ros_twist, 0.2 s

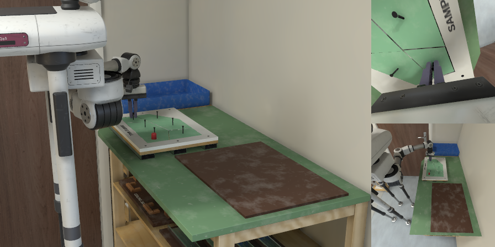R 445 549 67, 2 0 -100, -100 9 -2, 6. Base. Camera 22 -1574 729, 28 91 -31, 96 -29 -1

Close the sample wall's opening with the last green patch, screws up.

twist: {linear: {x: 0.000, y: 0.000, z: 0.000}, angular: {x: 0.00, y: 0.00, z: 0.00}}
gripper: {position: 0.024}
cmd_vel: {linear: {x: 0.000, y: 0.000}, angular: {z: 0.00}}
